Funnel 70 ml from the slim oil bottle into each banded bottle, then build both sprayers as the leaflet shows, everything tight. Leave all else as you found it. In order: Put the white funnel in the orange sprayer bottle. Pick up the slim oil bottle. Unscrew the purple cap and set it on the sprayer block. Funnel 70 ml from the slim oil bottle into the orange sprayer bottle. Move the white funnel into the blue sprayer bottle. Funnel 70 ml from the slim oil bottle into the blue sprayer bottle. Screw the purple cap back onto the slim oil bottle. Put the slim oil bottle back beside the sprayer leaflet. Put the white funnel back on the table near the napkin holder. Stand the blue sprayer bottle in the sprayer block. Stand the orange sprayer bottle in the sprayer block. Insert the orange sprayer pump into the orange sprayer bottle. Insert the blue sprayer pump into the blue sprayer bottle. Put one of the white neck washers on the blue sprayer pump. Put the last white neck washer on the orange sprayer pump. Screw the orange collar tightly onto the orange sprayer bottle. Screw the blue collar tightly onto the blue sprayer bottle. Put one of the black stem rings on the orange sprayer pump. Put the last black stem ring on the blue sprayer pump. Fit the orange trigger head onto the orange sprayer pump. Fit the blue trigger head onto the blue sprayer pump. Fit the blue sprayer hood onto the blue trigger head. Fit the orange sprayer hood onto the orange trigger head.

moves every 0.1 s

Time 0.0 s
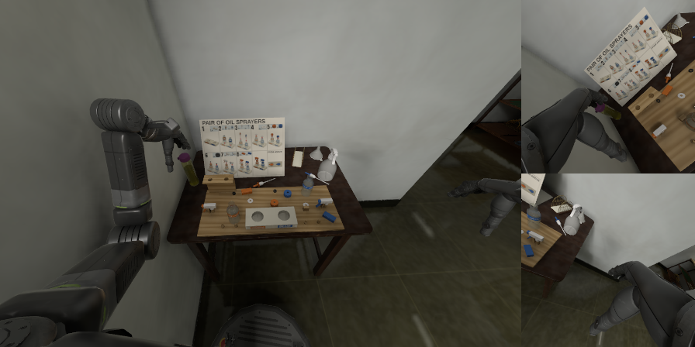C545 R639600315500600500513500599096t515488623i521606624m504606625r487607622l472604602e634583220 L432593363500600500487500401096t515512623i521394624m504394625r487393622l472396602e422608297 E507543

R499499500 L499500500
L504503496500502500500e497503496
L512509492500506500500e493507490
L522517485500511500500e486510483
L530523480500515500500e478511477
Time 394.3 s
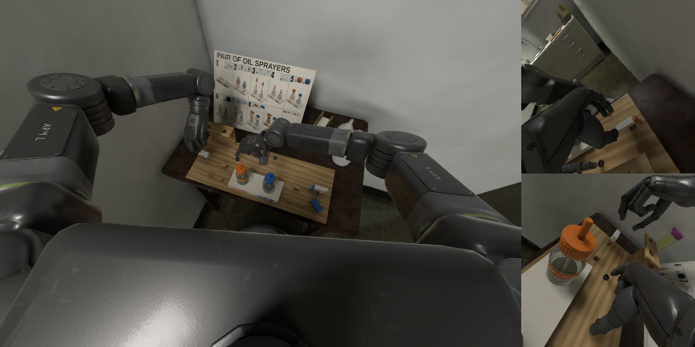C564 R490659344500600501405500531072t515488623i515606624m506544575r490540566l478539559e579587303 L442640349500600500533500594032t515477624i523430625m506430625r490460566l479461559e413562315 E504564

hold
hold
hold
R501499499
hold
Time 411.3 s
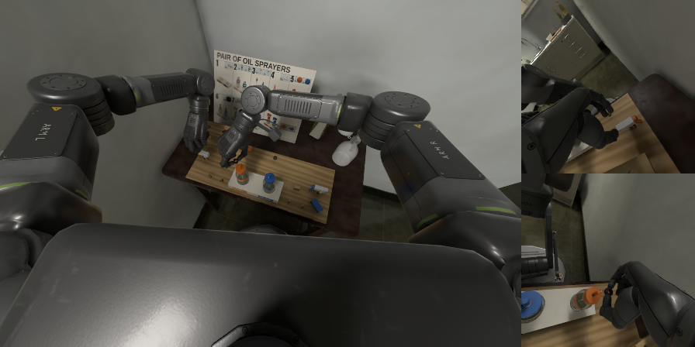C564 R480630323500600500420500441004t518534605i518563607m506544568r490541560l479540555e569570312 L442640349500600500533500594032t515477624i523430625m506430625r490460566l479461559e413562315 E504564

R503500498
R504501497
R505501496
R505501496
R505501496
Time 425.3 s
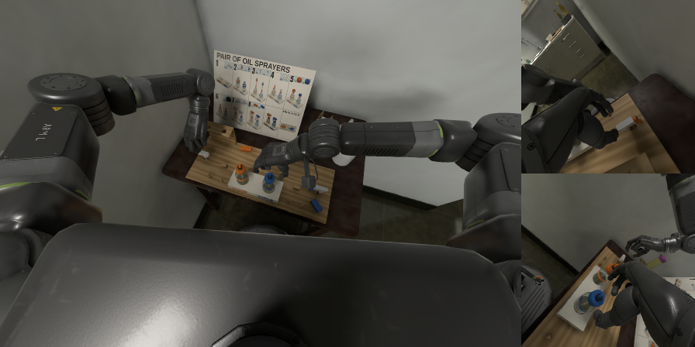C564 R509629312496600501402496520064t517502624i519597625m504567618r490540566l478539560e610566294 L442640349500600500533500594032t515477624i523430625m506430625r490460566l479461559e413562315 E504564

Rt499480501i506512501m502548518
Rt499491498i504506499m502527502
Rt499497499m500512499
Rm500505499
hold
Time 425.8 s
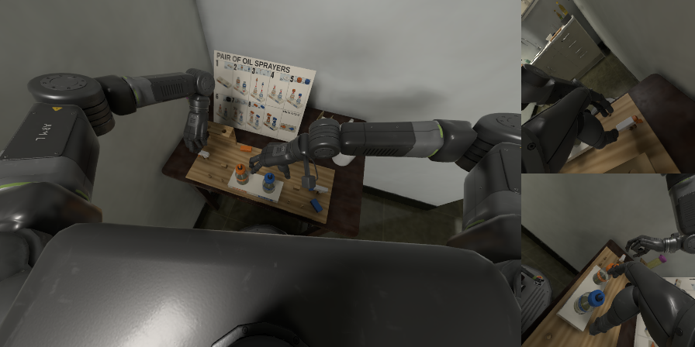C564 R509629312496600501402496520096t515488623i524605625m506606625r490540566l478539560e610566294 L442640349500600500533500594032t515477624i523430625m506430625r490460566l479461559e413562315 E504564

hold
R510492498500491499500t500508502i500497501m500497500 L500505499
R521486498500482499500t500513502i500491501m500492500 L499511499
R532484498501475499500t500515501i500488501m500488500 L499515498
R536488497501471499500t500511500i500490500m500488500 L499514498500499501500
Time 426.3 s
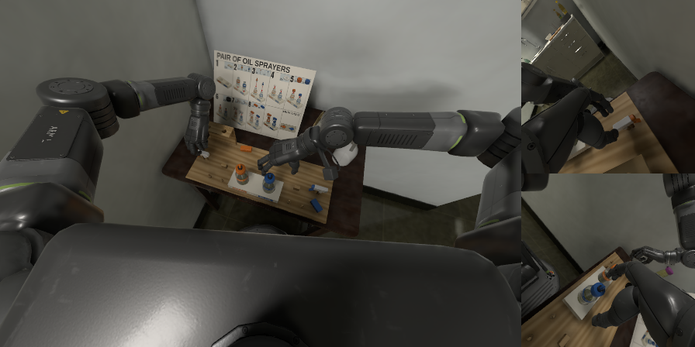C564 R518625312498600502400498496078t516502625i524594626m506596625r490540566l478539560e614560292 L442644349500600500533500594032t515477624i523430625m506430625r490460566l479461559e414564315 E504564

R539499497500468500500t499509499i500491499m500488500 L499509499
R540511497500466500500t499511500i500490500m500488500
R541521496500466499500t500513500i500490500m500488500
R541524496500466498500t500512500i500488500m500488500
R541525496500466498500t500510500i500489500m500488500
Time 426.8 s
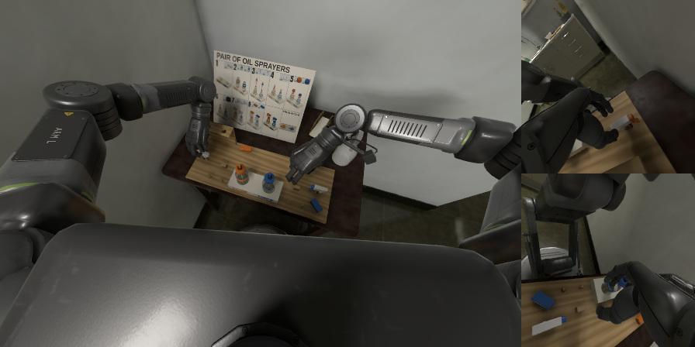C564 R537632310498600501418499443044t515518625i524578626m506578625r490540566l478539560e618562287 L441646349499600500532500595032t515477624i523430625m506430625r490460566l479461559e414566315 E504564

R541526496500465498500t500499500i500499500m500499500
R541526497500466498500t501504499i500498499m500497499r500500498l501500498e495505504
R541525497500466498500t500502500i500496500m500496500r501500500l501500500
R537522497500470498500t500502500i500497500m500498500r501500500
R531519497500475498500t500505499i500496499m500497499r500501499l500501499
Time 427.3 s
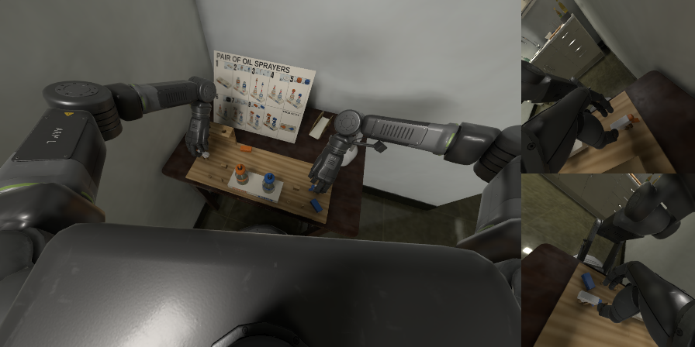C564 R556644309499600500459500409035t515522624i524572626m506572625r491540566l479539560e617566287 L441646349499600500532500595032t515477624i523430625m506430625r490460566l479461559e414566315 E504564

R519512497500484499500t500499500i500499500m500499500r499500501l500501500
Rt500504500i500497500m500498500r499500500
R501500499t500499501i500500501m500500501r500500501l500499501
Rt500502500i500499500m500499500
Rt500499500
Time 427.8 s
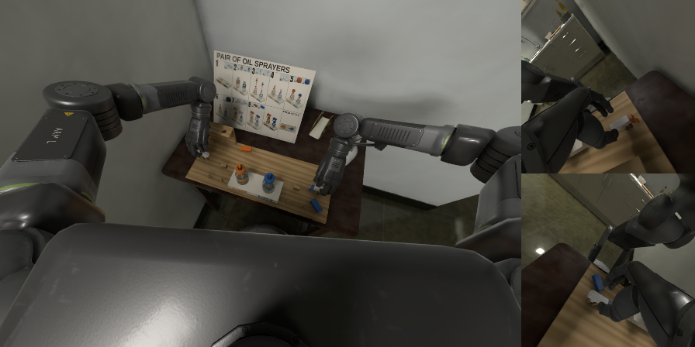C564 R560646309499600500468500405031t515524624i524570625m506571625r490540566l479539560e616567288 L441646349499600500532500595032t515477624i523430625m506430625r490460566l479461559e414566315 E504564

L500499499
L500500499
L500509499501501500500
L500520499
L500524499
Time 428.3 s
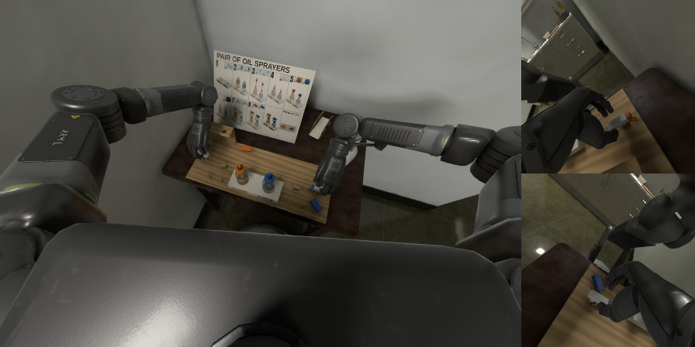C564 R560646309500600500468500405031t515524624i524570625m506570625r490540566l478539560e616567288 L441651349499600501533499594032t515477624i523430625m506430625r490460566l479461559e415568315 E504564

L500520499
L499512499
hold
hold
Lt500497500i500502500m500502500
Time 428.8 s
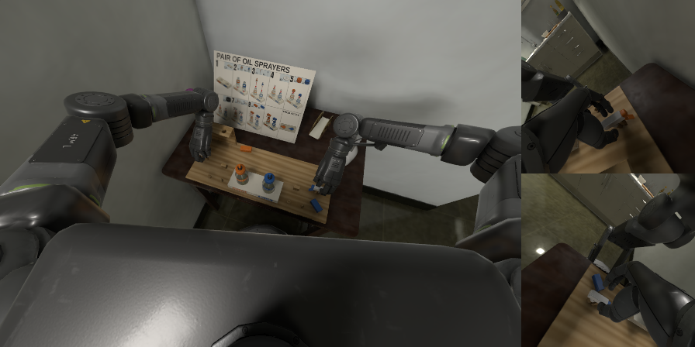C564 R560646309500600500468500405031t515524624i524570625m506570625r490540566l478539560e616567288 L441656349499600501533499594032t515477624i523430625m506430625r490460566l479461559e417572315 E504564

Lt500492500i500508500m500507500
Lt500488500i500512500m500512500
Lt500497500i500503500m500501500
Lt502486496i499507498m500506498r500500499l500500499
Lt501494498i500504499m500503499r500501500l501500500
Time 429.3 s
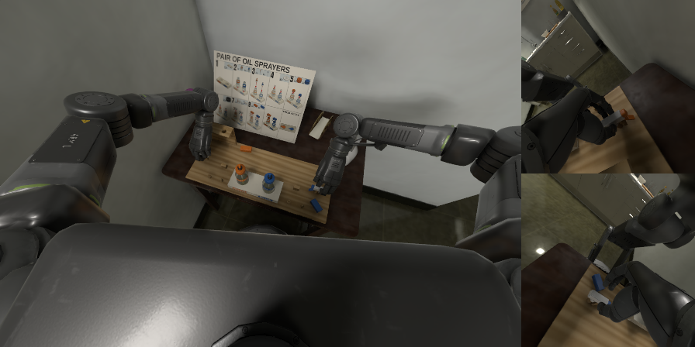C564 R560646309500600500468500405031t515524624i524570625m506570625r490540566l478539560e616567288 L441656349499600501533499594012t515466624i523438625m506438625r490460565l479461559e417571315 E504564

Lt502481493i499512496m499511496r500500498l500500498
Lt503470486i497518493m499517492r500500497l501500497
Lt504465482i497520492m499518491
Li497519492r500500497l501499498
L500498499r500500497l500500498
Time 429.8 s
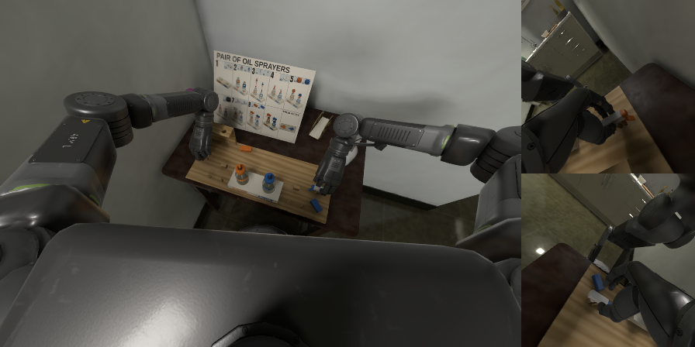C564 R560646309500600500468500405031t515524624i524570625m506570625r490540566l478539560e616567288 L441656349499600501533499594010t515465623i524441625m506440625r490460562l479460556e417571315 E504564

L500494499l500500498
L500488499t505467483r500500497l500500498
L500483499
L500481499t504469485i497518493m499516492r500499497l500499498e494488501
L499480499e494487501
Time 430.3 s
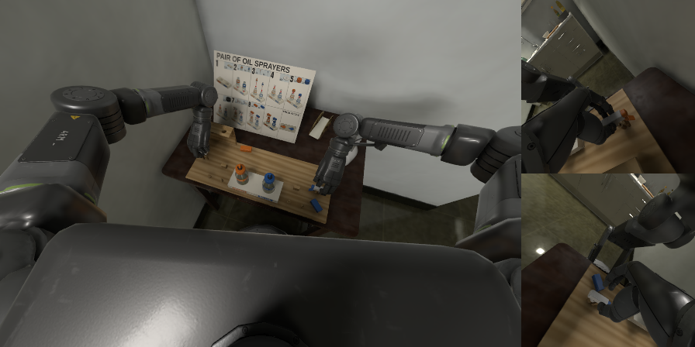C564 R560646309500600500468500405031t515524624i524570625m506570625r490540566l478539560e616567288 L441649349499600501533499594010t515465623i524440625m507440625r490460558l479460553e415568315 E504564

L499481499t504470486i497517493l500499498e495488501
L499486499t504471486i496516493m498515493r500499499
R500499499 Lt504472487l500499499
L500498499t504473488i497515494m499514494r499499499
Lt504472487i498516493m500514493r499499499
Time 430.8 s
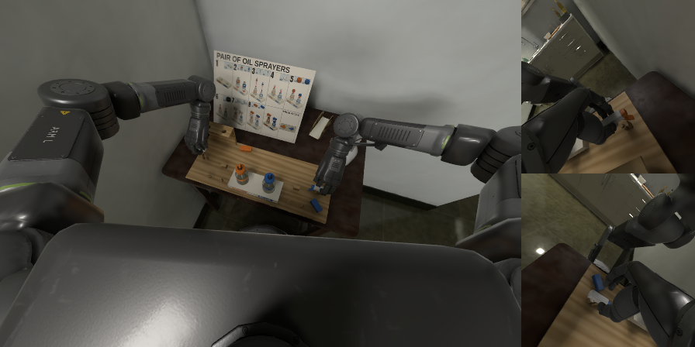C564 R560646309500600500468500405031t515524624i524570625m506570625r490540566l478539560e616567288 L441645349499600501533499594010t515465623i523440625m506440625r490458556l478458551e413565315 E504564

Lt504471487r499498499
L504496496t503472487
L513491490
L525483483
L535477477500500499500t503471487m499515493
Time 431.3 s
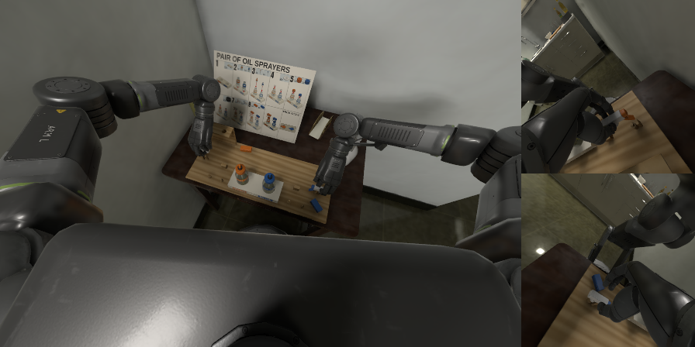C564 R560646309500600500468500405031t515524624i524570625m506570625r490540566l478539560e617567288 L448641344499600501533499594010t515465623i524440625m506440625r489457556l478458551e413564315 E504564

L541473473
L543472470499499499500e507490505
L543471470e511489507
L543471470e515490508
L543472470499500500500e518493508
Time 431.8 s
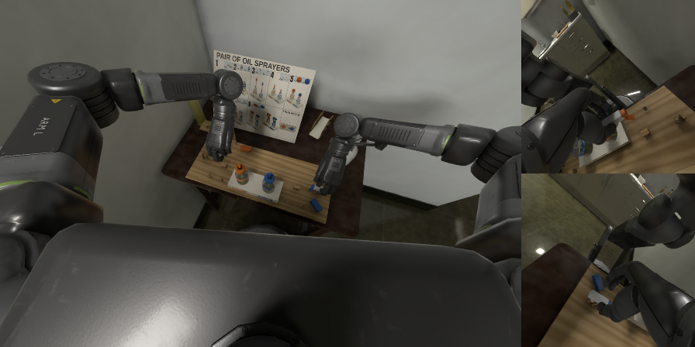C564 R560646309500600500468500405031t515524624i524570625m506570625r490540566l478539560e616567288 L469627330500600501532499595010t515465624i524440625m505440625r489457556l478458551e416559317 E504564

L543472471e520492508
L537479474e519494507
L526492481499499499500
L515503489
L506505495
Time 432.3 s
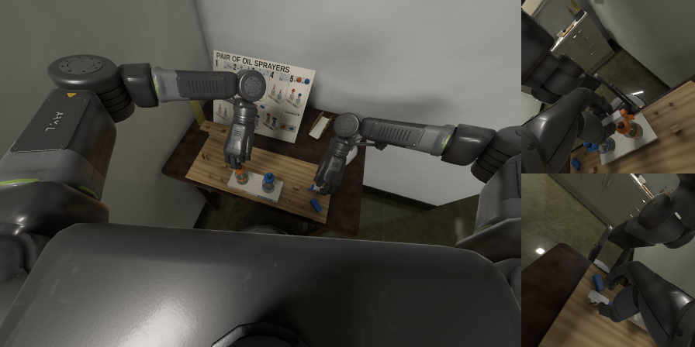C564 R560646309500600500468500405031t515524624i524570625m506570625r490540566l478539560e616567288 L483622321500600499532500595010t515465624i524440625m505440625r489457556l478458551e424557320 E504564

hold
L499499499
hold
hold
hold
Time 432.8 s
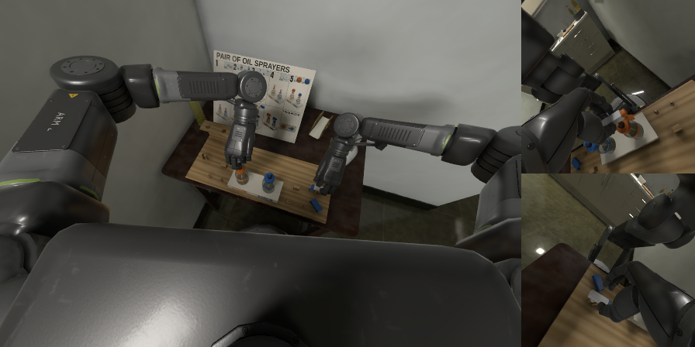C564 R560646309500600500468500405031t515524624i524570625m506570625r490540566l478539560e616567288 L483622321501600499532500595010t515465624i524440625m505440625r489457556l478458551e424558320 E504564

L498499500
L497500500
hold
hold
hold
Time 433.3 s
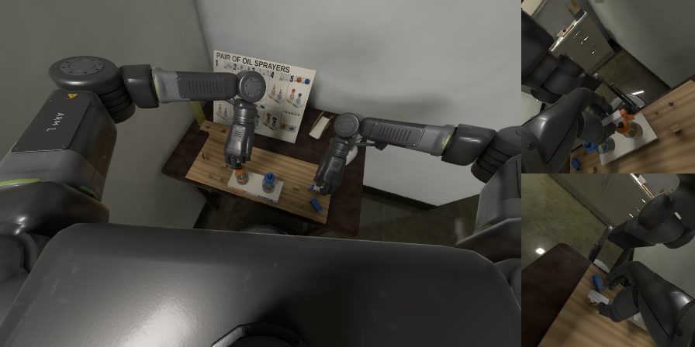C564 R560646309500600500468500405031t515524624i524570625m506570625r490540566l478539560e616567288 L482623321501600499532500595010t515465624i524440625m505440625r489457556l478458551e424558320 E504564

L500501498500501501500
L501503498499502502500
L501505498
L500506499i497517493
L499506499
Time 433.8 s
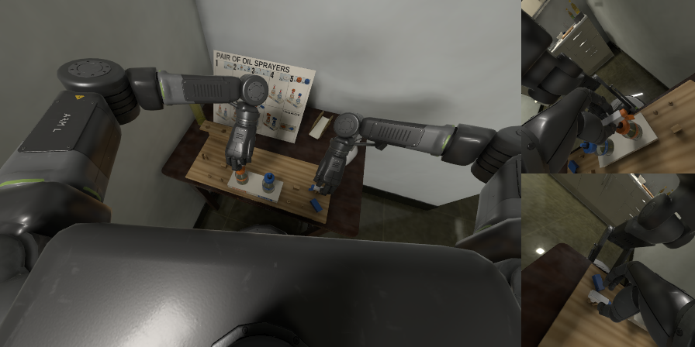C564 R560646309500600500468500405031t515524624i524570625m506570625r490540566l478539560e616567288 L483625321499600498533502594010t515465624i524441625m505440625r489457556l478458551e426559320 E504564

L499505499
L499504499
hold
hold
hold
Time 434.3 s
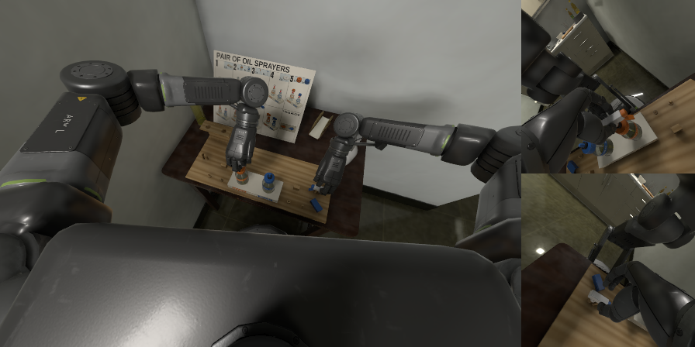C564 R560646309500600500468500405031t515524624i524570625m506570625r490540566l478539560e616567288 L483626321499600498533502594010t515465624i524441625m505440625r489457556l478458551e426560320 E504564

hold
hold
L499504499
L499508500
L499512500
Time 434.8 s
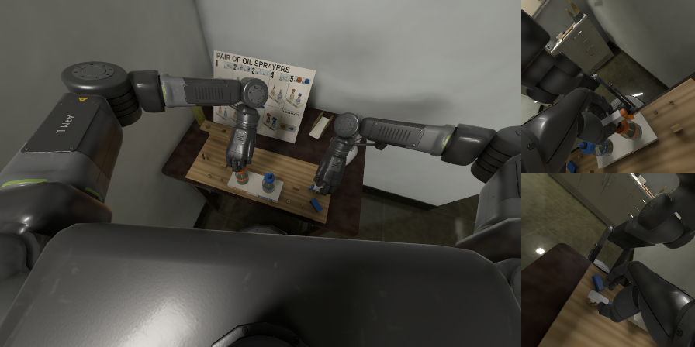C564 R560646309500600500468500405031t515524624i524570625m506570625r490540566l478539560e616567288 L483627321499600498533502594010t515465623i524441625m505440624r489457556l478458551e426560321 E504564

L499513500
L499512499t504469485
L499507500t504468485m500515493
L499503500t504468484m500516492
L498498500t504467483
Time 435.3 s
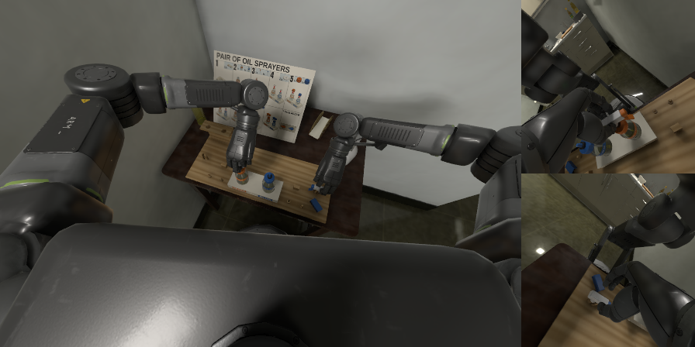C564 R560646309500600500468500405031t515524624i524570625m506570625r490540566l478539560e616567288 L483628321499600498533502594010t515465623i524441625m504440624r489457556l478458551e426561321 E504564

L499494499
L499492499
L499492499
hold
Lt504468484
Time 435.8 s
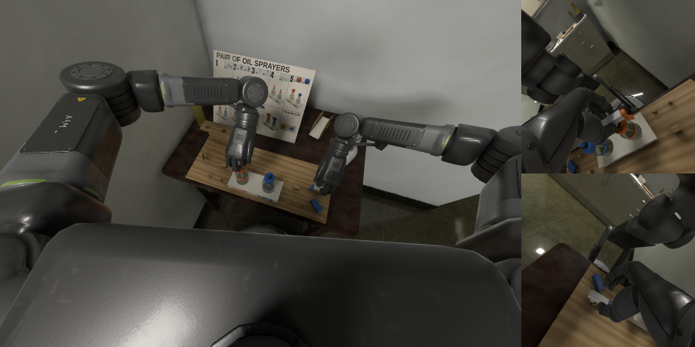C564 R560646309500600500468500405031t515524624i524570625m506570625r490540566l478539560e616567288 L483626321499600498533502594010t515465623i524440625m504440624r489457556l478458551e426560320 E504564

L500499499
hold
L499501499t504469485m501515493e502497501
L499503499
L499504499
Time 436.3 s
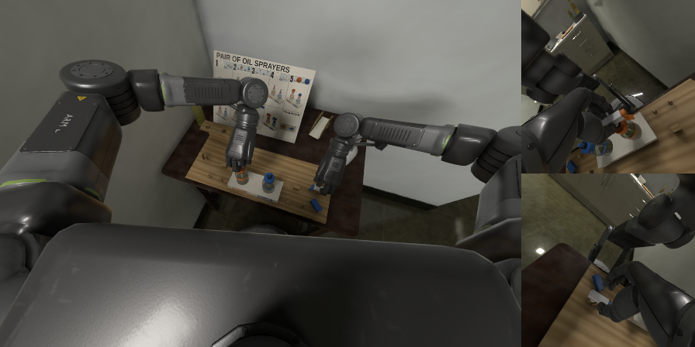C564 R560646309500600500468500405031t515524624i524570625m506570625r490540566l478539560e616567288 L483627321499600498533502594010t515465623i524440625m504440625r489457556l478458551e426560320 E504564

hold
hold
Lt504470486i497516494m501515493
hold
hold
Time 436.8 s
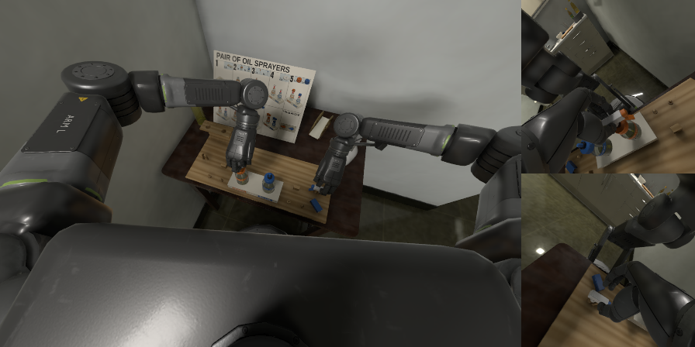C564 R560646309500600500468500405031t515524624i524570625m506570625r490540566l478539560e616567288 L483627321499600498533502594010t515465623i524440625m506440625r489457556l478458551e426560320 E504564

Lt503471487m499514493
Lt503473488i497515494
L499500499
L499501499t503476490i497513495m500512494
L499502499t501489496i499506498m500505498
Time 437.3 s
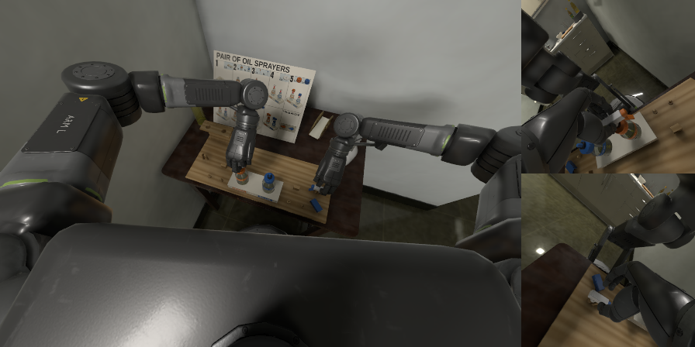C564 R560646309500600500468500405031t515524624i524570625m506570625r490540566l478539560e616567288 L483628321499600498533502594010t515465624i523440625m506440625r489457556l478458551e426560320 E504564

Lt500501500i501500500m500499500
Li501499500
Lt500501500i500498500m500498500
Lt500501500i500497500m500497500
Lt500503500i500496500m500496500
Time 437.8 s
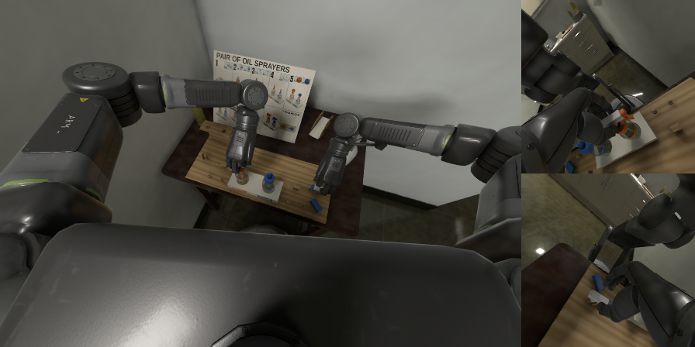C564 R560646309500600500468500405031t515524624i524570625m506570625r490540566l478539560e616567288 L483628321499600498533502594016t515468624i524437625m505437625r489457556l478458551e426561320 E504564

Lt500507500i500494500m500494500r500502504l501502504
Lt500506500r500501503l500501503
Lm501497500r500502507l501502506
Lr500500504l500501503
L500492500r500500504l500500503
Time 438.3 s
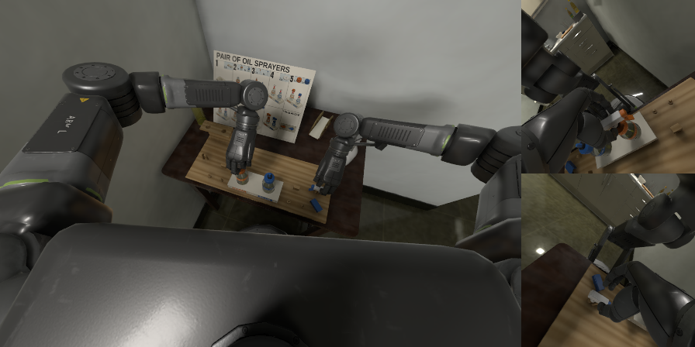C564 R560646309500600500468500405031t515524624i524570625m506570625r490540566l478539560e616567288 L483628321499600498533502594028t515475624i524432625m506432625r490459562l478461557e426561320 E504564

L500483500t500500501r500500502l500500502
L499476499r500500502
L499475499
L499482499r500500501l501500501
L499491499r500501501l501500501
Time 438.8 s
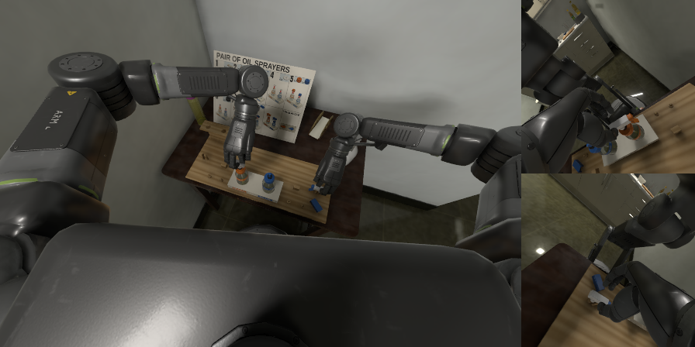C564 R560646309500600500468500405031t515524624i524570625m506570625r490540566l478539560e616567288 L483619321499600499533502594028t515475625i524432625m506432625r490459565l478461559e425556321 E504564

hold
Lr500501501
hold
R499502499 L497499501501500500500
R499513499501501499500 L490500508502500502500
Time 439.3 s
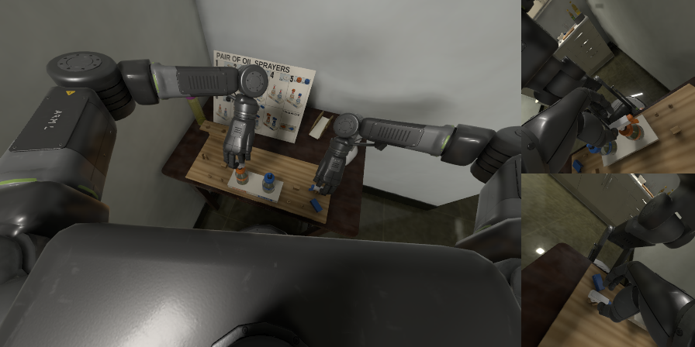C564 R560647309500600501468500405031t515524624i524570625m506570625r490540566l478539560e616567288 L482619321499600499533501594028t515475625i524432625m506432625r490460566l479461559e425556320 E504564

R498522499 L481500517503499504500
R499523499500501499500e493509504 L471500526505498506500e491491498
R499517499 L464500532506497507500e492481499
R499508499 L461500534507497508500e493478499
Rt500504500i500496500m500497500 L461501535507497508500e493484498
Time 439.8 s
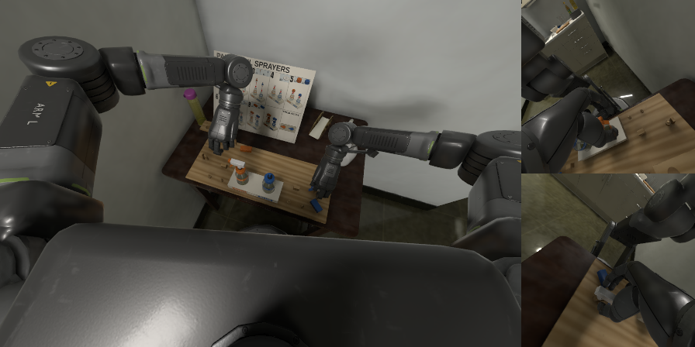C564 R560656309501600501467501406031t515524624i524570625m506570625r490540566l478539560e614571289 L467619336487599507530497595028t515475625i524432625m506432625r490460566l479461559e421550320 E504564

Rt500509500i500491500m500491500 L461501534507497508500
R500499499t500512500i500488500m500489500 L461501534507497508500
Rt500505499i500497499m500498499 L462501534507498508500
Rt500499500i500499500m500499500 L464500533507498508500
Rt501511496i499494498m500494498r500500499l500501499 L470500527506498506500
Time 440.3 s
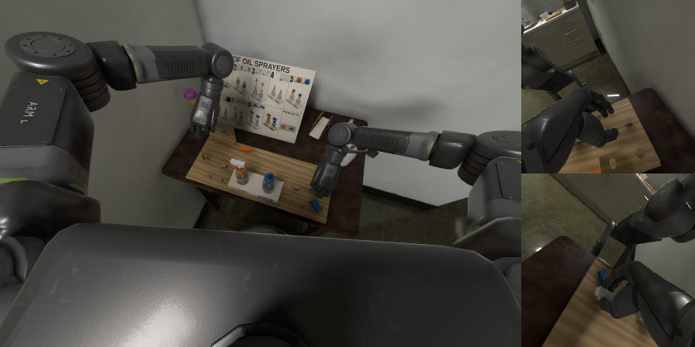C564 R560656309501600501467501406016t515532624i524562625m506562625r490540566l478539560e614571289 L448620353474595517526490596028t515475625i524432625m506432625r490460566l479461559e419549319 E504564

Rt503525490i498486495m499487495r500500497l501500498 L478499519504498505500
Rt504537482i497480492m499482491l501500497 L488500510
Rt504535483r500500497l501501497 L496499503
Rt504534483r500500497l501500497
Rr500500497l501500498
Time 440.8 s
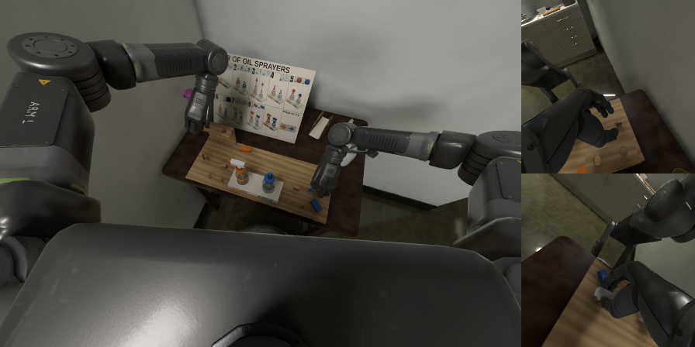C564 R560656309501600501467501406010t515535623i526559625m508560625r490540561l479539555e614571289 L444620357471594519525489596028t515475625i524432625m506432625r490460566l479461559e419549319 E504564

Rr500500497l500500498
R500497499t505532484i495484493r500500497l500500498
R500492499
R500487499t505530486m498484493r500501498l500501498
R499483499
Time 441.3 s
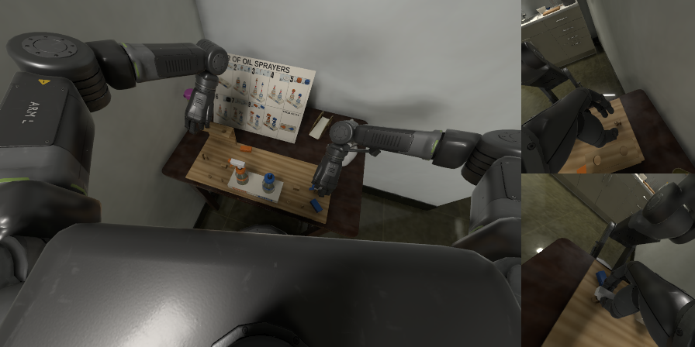C564 R560653308501600501467501406010t515535623i523559625m508560625r491541558l479540552e615570289 L444620357471594519525488596028t515475625i524432625m506432625r490460566l479461559e419549319 E504564

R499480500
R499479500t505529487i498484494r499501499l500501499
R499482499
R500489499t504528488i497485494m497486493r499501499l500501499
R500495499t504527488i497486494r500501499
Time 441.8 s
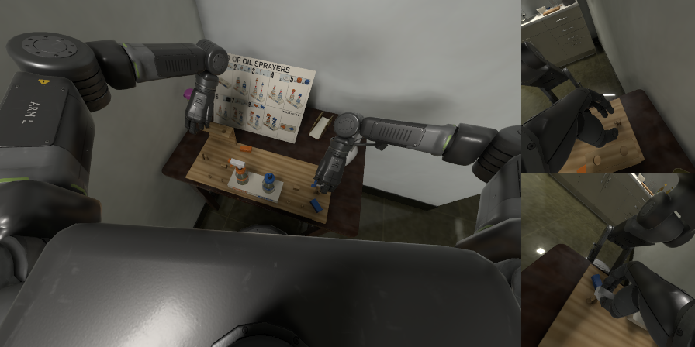C564 R560645309501600501467501406010t515535624i523559625m507560625r490542556l478542551e617566288 L444620357471594519525488596028t515475625i524432625m506432625r490460566l479461559e419549319 E504564

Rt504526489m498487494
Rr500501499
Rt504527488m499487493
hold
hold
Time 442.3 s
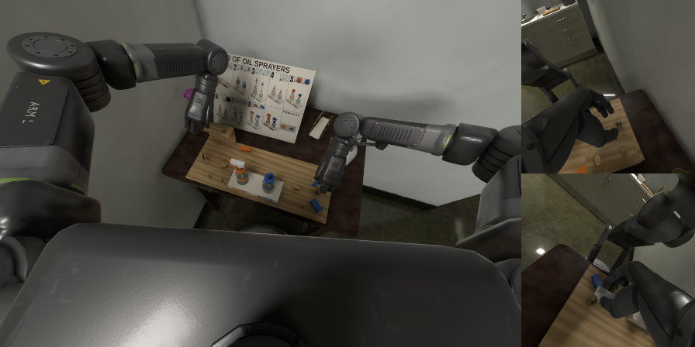C564 R560645309501600501467501406010t516534624i524559625m505559624r490543556l478542551e617566288 L444620357471594519525488596028t515475625i524432625m506432625r490460566l479461559e419549319 E504564

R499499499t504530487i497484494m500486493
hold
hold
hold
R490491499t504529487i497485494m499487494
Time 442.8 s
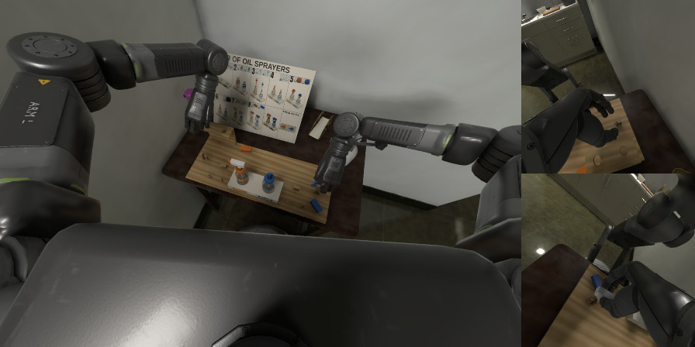C564 R559645309501600501467501406010t516534624i524559625m506559624r490543556l478542551e616566288 L444620357471594519525488596028t515475625i524432625m506432625r490460566l479461559e419549319 E504564

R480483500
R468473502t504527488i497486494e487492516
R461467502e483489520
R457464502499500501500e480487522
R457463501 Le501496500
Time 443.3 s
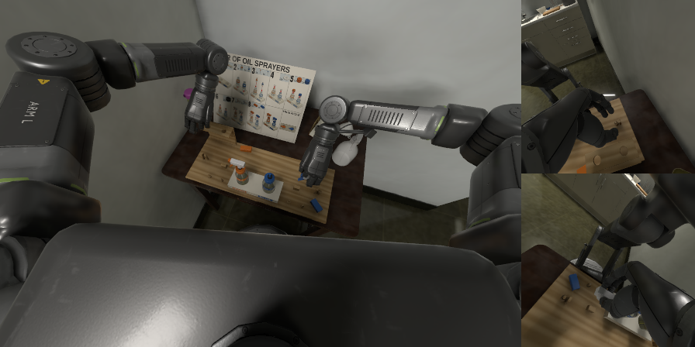C564 R542631310500600500467500406010t516534624i525559625m506560625r490543556l478542551e610562295 L444620357471594519525488596028t515475625i524432625m506432625r490460566l479461559e419549319 E504564

R458464502
R457464502
R456466501
R455470502
R452486502499500500500e461496521
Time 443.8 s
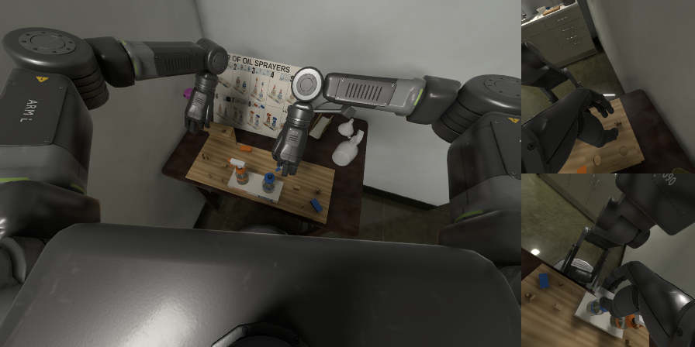C564 R521615311500600500467500406010t516534624i524559625m506560625r490543556l478542551e597557305 L444620357471594519525488596028t515475625i524432625m506432625r490460566l479461559e419548319 E504564

R453504502e460504518
R465517501e468511512
R481521500e482513505
R494515500
R499506499
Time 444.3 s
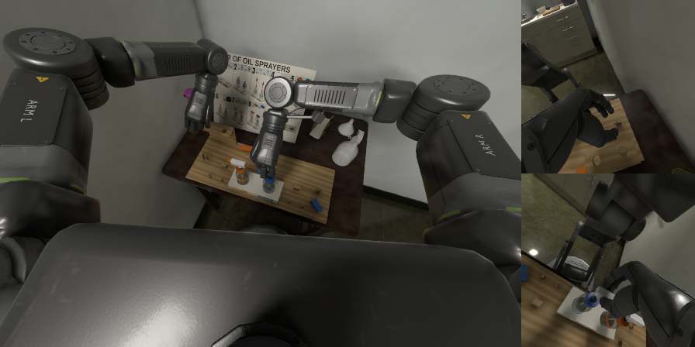C564 R509622312500600499467499406010t516534624i524559625m506560625r490543556l478542551e584561311 L444620357471594519525488596028t515475625i524432625m506432625r490460566l479461559e420548319 E504564

hold
hold
hold
hold
R501499499
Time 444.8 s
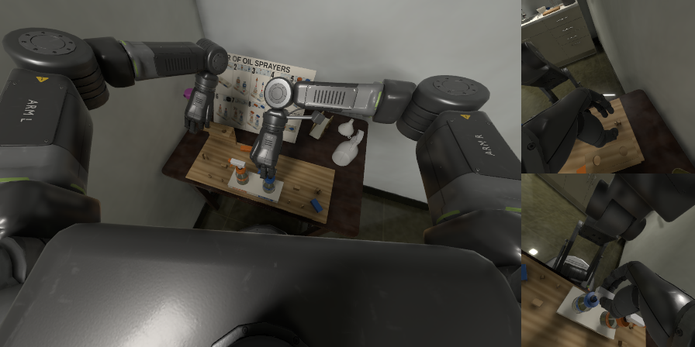C564 R509622312500600499467499406010t516534624i524559625m506560625r490543556l478542551e584561311 L444620357471594519525488596028t515475625i524432625m506432625r490460566l479461559e419548319 E504564

R502499499
hold
hold
hold
R500501499500501500500
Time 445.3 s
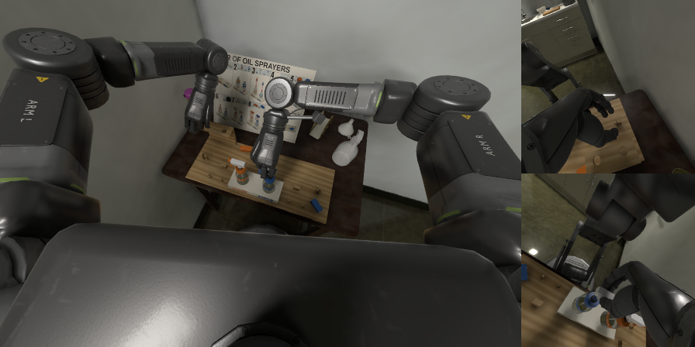C564 R509622312500600499467499406010t516534624i524559625m506560625r490543556l478542551e584561311 L444620357471594519525488596028t515475625i524432625m506432625r490460566l479461559e419548319 E504564

R501504499
R501506499
R501506499
R500506499
R500506499
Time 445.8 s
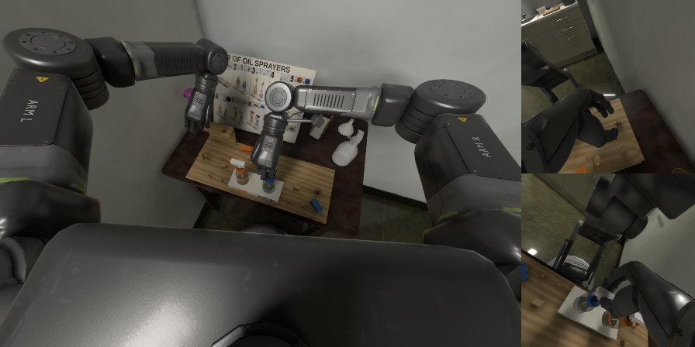C564 R509625312500600499466499406010t516534624i524559625m506560625r490543556l478542551e584562310 L444620357471594519525488596028t515475625i524432625m506432625r490460566l479461559e419548319 E504564

hold
R501503499
hold
hold
hold
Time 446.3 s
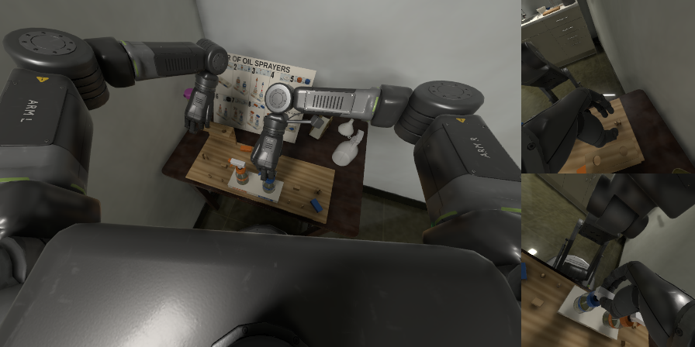C564 R509626312500600499466499406010t516534624i524559625m506560625r490543556l478542551e584563310 L444620357471594519525488596028t515475625i524432625m506432625r490460566l479461559e419548319 E504564

R501505499
R501509499
R501512499
R501514499t504529487i496485494m499487493
Rt504531486i496484494m499486493
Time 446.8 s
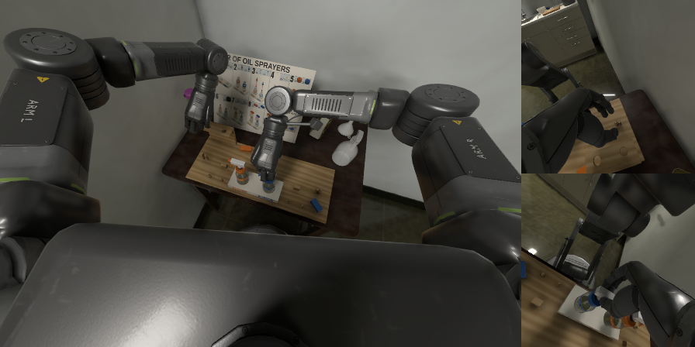C564 R509628312500600499466499406010t516534624i524559625m506559624r490543556l478542551e583564311 L444620357471594519525488596028t515475625i524432625m506432625r490460566l479461559e420548319 E504564

Rt504532485
R501503499t504534483i498483493m499485492
R500498499i498482492m499484492
R500495499
R500492498e501493501
